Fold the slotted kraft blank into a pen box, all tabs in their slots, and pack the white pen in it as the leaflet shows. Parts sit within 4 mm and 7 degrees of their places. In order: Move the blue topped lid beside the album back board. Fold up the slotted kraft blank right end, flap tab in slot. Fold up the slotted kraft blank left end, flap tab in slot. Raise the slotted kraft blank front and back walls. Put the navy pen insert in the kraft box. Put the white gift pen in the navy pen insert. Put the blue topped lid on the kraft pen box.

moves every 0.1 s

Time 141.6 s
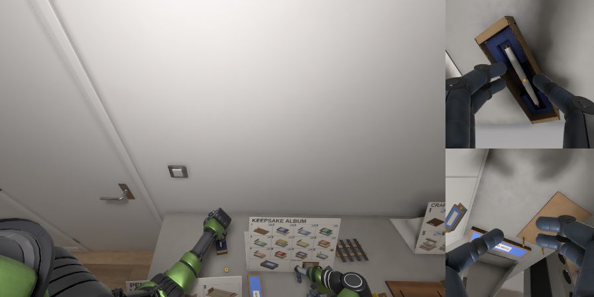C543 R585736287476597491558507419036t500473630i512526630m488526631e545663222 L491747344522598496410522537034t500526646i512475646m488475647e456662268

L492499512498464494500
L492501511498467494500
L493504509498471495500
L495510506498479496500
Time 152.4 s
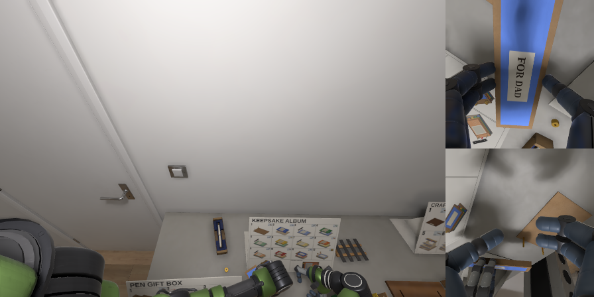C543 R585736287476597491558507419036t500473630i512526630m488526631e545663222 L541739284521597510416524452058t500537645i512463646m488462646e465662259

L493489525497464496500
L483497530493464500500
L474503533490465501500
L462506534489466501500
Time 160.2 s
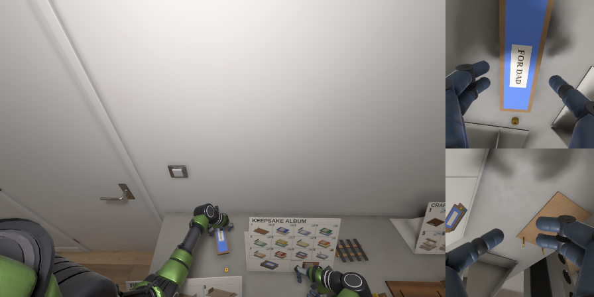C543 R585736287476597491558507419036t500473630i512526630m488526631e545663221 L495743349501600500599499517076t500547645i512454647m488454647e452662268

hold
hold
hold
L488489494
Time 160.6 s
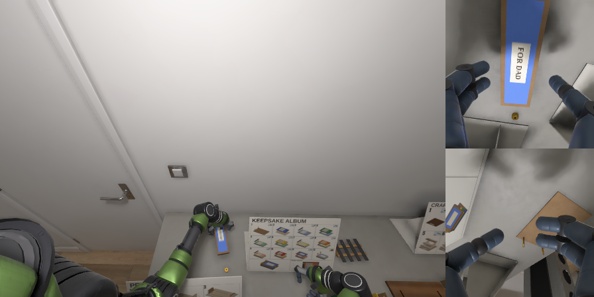C543 R585736287476597491558507419036t500473630i512526630m488526631e545663221 L495741349501600500599500517076t500547645i512454647m488454647e452662267

L477477489
L469469484
L467466483
L466466483
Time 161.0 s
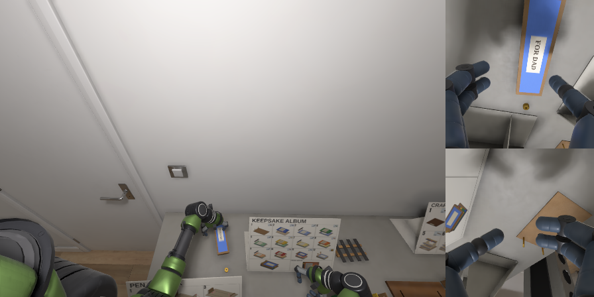C543 R585736287476597491558507419036t500473630i512526630m488526631e546663221 L487732345501600500599499517076t500547645i512454647m488454647e449664259

L468468485
L478478490
L489489494
hold
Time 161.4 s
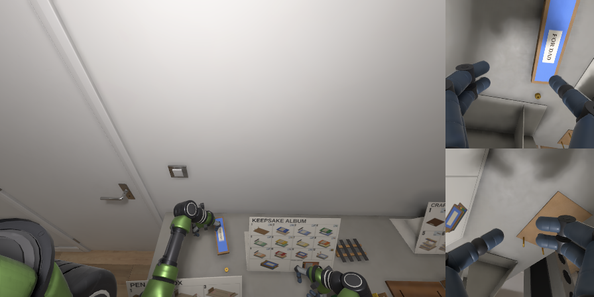C543 R585736287476597491558507419036t500473630i512526630m488526631e546663222 L479724341501600500599499517076t500547645i512454647m488454647e447664253

hold
hold
hold
hold
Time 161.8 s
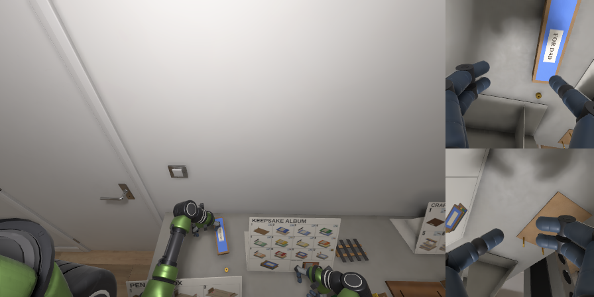C543 R585736287476597491558507419036t500473630i512526630m488526631e546663221 L478724341501600500599500517076t500547645i512454647m488454647e447664253

hold
hold
hold
hold
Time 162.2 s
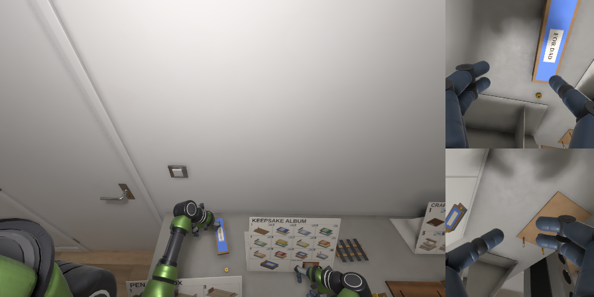C543 R585736287476597491558507419036t500473630i512526630m488526631e546663222 L478724341501600500599500517076t500547645i512454647m488454647e447664253

done
